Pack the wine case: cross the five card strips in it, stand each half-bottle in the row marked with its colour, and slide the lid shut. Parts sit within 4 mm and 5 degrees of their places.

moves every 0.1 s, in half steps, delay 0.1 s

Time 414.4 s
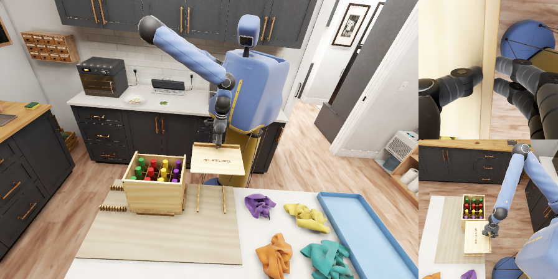C537 R528669463500600501500499600009t500484676i515515678m485516677e438538503

R437478537514500501500
R422474546518500501500e451484560
R418470550518500501500e453480567
R420470550518500501500e457482565
R420472548520500502500e463482561
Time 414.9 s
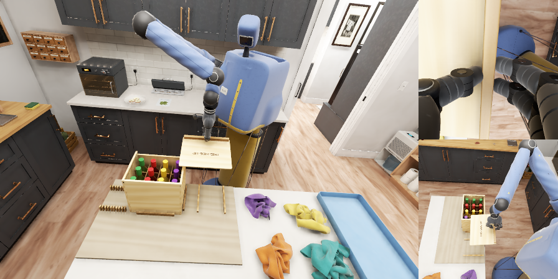C537 R510663473500599514500486599009t500484676i515515678m485516677e427534517

R418472548520500502500e473476560
R420472548520500502500e495448562
R418470548520498502500e503442560
R418470548520498502500e504454552
R418472548520500504500e518444548
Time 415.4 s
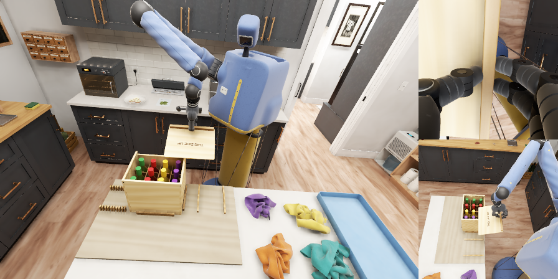C537 R488657487500595531499469595009t500484676i515515678m485516677e421524534

R422474544518500503500e525446536
R429476539516500503500e514464529
R434490529512500503500e501488518
R436504519508500503500e493502510
R435520511e490512503
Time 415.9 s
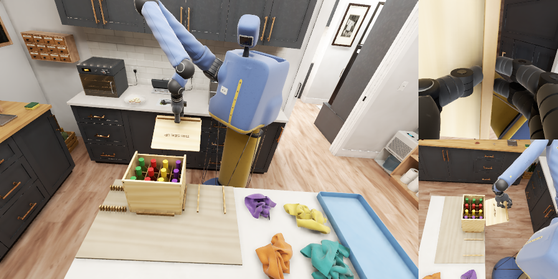C537 R467651499500589545500455589009t500484676i515515678m485516677e424514545

R436530503502498502500
R448528500
R464520499
R482510499
hold
